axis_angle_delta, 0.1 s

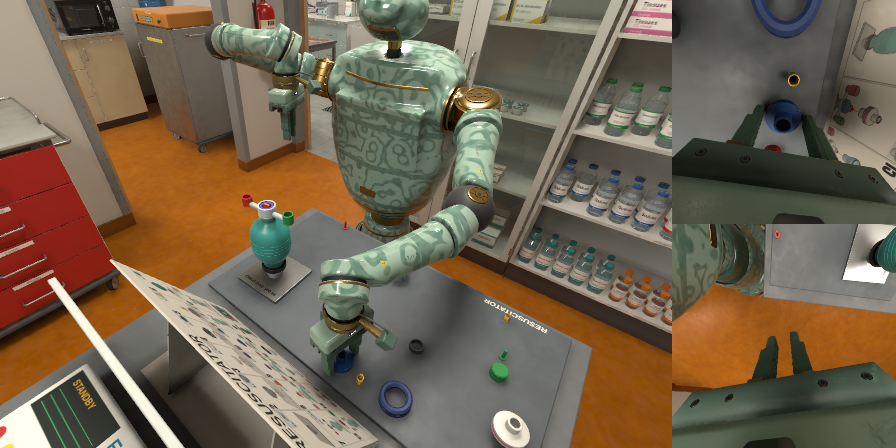R 333 -149 271, 0 0 -100, 94 34 0, 18. L 635 279 29, 0 1 -100, 98 -17 0, 54. Base. Camera 925 489 625, -62 -49 -61, -63 77 2

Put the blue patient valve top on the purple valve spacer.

right position: 0.0 0.0 0.0
left position: -0.1 0.0 -0.1; gripper: 5.1
base: 0.0 0.0 0.0
